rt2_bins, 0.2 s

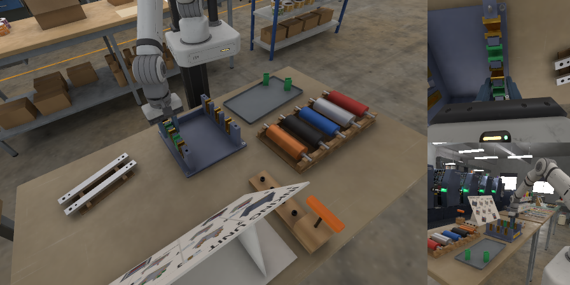R 626 -272 66, -1 0 -100, 19 -98 0, 33. Base. Camera 1176 -272 552, -66 17 -73, 35 93 -9

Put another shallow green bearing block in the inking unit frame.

0 128 128 144 128 128 127 178 128 128 128
